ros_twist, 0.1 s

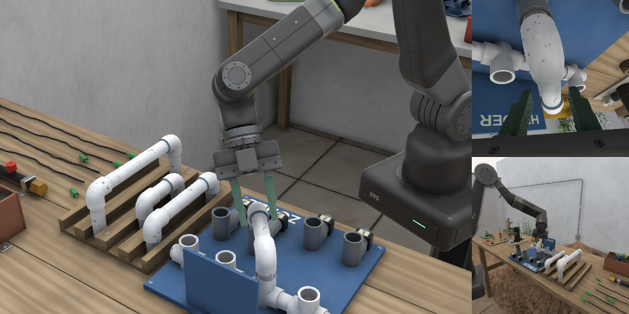R 581 14 124, 19 58 -79, -84 51 17, 42. Camera 1078 638 729, -50 -69 -52, -81 59 -1

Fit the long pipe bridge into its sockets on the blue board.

twist: {linear: {x: -0.015, y: -0.183, z: 0.082}, angular: {x: -0.07, y: -0.08, z: -0.50}}
gripper: {position: 0.042}
